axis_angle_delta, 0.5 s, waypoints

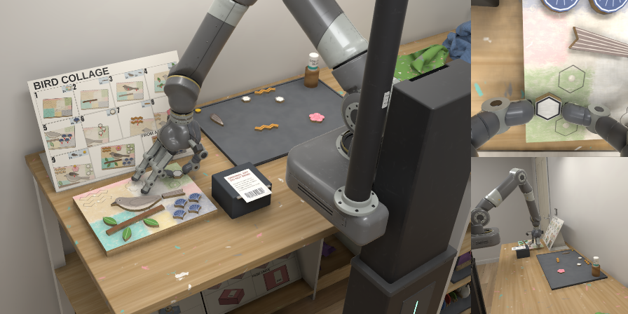R 492 249 28, 1 10 -100, 8 99 10, 28, tips 0 -28 157, 30 108 170, 0 23 160, -30 108 170. Base. Camera -720 960 1136, 64 -48 -60, -58 -81 3

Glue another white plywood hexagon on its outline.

position: 0.0 -2.5 4.3; rotation: -0.02 -0.01 -1.00 1.8; gripper: 3.5; thumb: 0.0 -0.2 0.0; index: 0.0 1.5 -1.2; middle: 0.0 0.5 0.0; ring: 0.0 1.7 -1.3
base: 0.0 0.0 0.0
